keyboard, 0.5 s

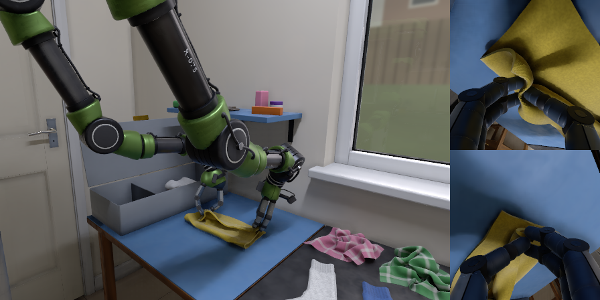R 111 428 821, -35 90 -28, 5 -28 -96, 0, tips 0 -2 140, 12 8 145, -12 4 144. L -62 424 905, -22 90 -39, 97 26 4, 0, tips 0 7 141, 12 -9 145, -12 -9 145. Base. Camera 467, 0 22 98, 100 -1 0

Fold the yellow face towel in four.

R> f2 w10 i6 q1 l7 z30 thumb 0 -11 2 index 0 9 2 middle 0 8 2 L> d9 f2 w2 i8 l5 z32 thumb 0 12 3 index 0 -11 2 middle 0 -11 2
